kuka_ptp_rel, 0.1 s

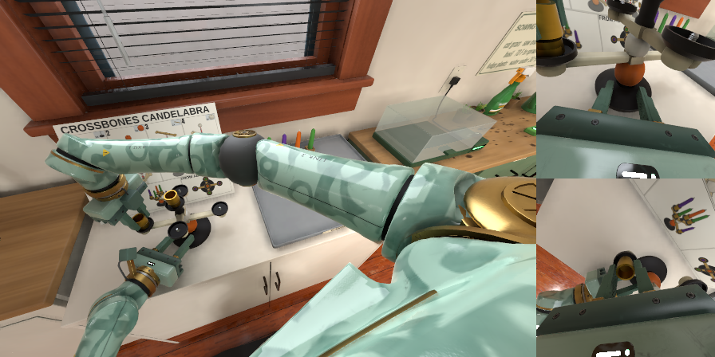R joints 85 -9 -79 50 -144 109 161, 558 62 110, 1 1 -100, 65 -76 0, 29. L joints 18 20 -38 98 64 -29 150, 499 0 27, 57 -76 -30, -80 -60 0, 41. Torso joints 278. Base. Head -37 48. Camera 153 -46 552, 54 -40 -74, -60 -80 0

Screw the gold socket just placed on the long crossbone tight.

R: GRIP(0.4)
L: GRIP(40.3)
